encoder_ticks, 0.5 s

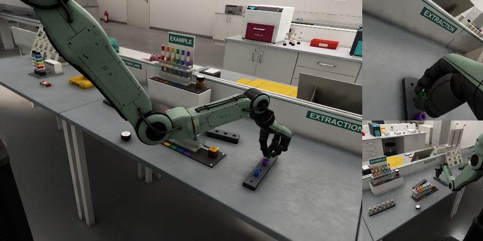R joints 21 26 76 -1 -65 2, 720 -228 57, 0 0 -100, 92 -39 0, 5, tips 20 44 148, 31 67 149, 8 70 149, -13 48 77. Torso joints 705. Base. Camera -93 -591 587, 61 65 -45, 75 -66 5
2285,2345,2913,2032,1309,2073,5,20,44,148,31,67,149,8,70,149,-13,48,77,705,0,0,2048

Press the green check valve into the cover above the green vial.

2263,2311,3086,2061,1174,2026,0,22,63,141,28,57,146,7,61,145,-13,49,70,705,0,0,2048
